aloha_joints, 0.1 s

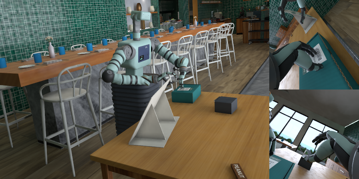R joints 12 70 -40 129 -48 -48 144, 466 -227 187, 77 41 -49, 56 -7 82, 50, tips 12 8 104, 18 70 105, 4 70 105. L joints 56 17 -47 91 76 -82 13, 466 -77 93, 6 1 -100, -27 96 0, 36, tips 13 -15 105, 18 -64 105, 3 -64 105. Torso joints 250. Base. Camera 1269 -1925 642, -54 80 -26, 84 54 -10
[0.974, 0.300, -0.827, 1.582, 1.327, -1.425, 0.218, 0.45, 0.013, -0.015, 0.105, 0.018, -0.064, 0.105, 0.003, -0.064, 0.105, 0.211, 1.217, -0.691, 2.248, -0.839, -0.841, 2.511, 0.62, 0.012, 0.008, 0.104, 0.018, 0.070, 0.105, 0.004, 0.070, 0.105, 0.250, 0.000, 0.000, 0.000]

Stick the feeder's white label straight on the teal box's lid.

[1.014, 0.289, -0.806, 1.496, 1.362, -1.410, 0.155, 0.45, 0.012, -0.015, 0.104, 0.018, -0.064, 0.105, 0.003, -0.064, 0.105, 0.209, 1.218, -0.691, 2.250, -0.840, -0.842, 2.512, 0.62, 0.013, 0.007, 0.104, 0.018, 0.071, 0.105, 0.004, 0.070, 0.105, 0.250, 0.000, 0.000, 0.000]
